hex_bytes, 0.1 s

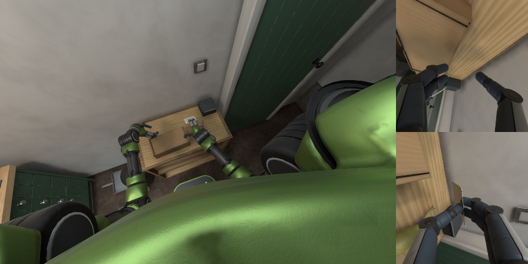R -44 840 438, -33 37 87, -14 -93 35, 0, tips 0 -5 143, 12 6 146, -12 6 146. L -301 853 381, 42 83 37, -68 2 74, 50, tips 0 34 145, 12 -33 147, -12 -33 147. Base. Camera 1027, 0 92 40, 100 0 0

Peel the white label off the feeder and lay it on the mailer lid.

9137DE7BB7FB82A7FDFFF8008008008008008008008008008008008008008008009A2800800800800800800800800800800800800
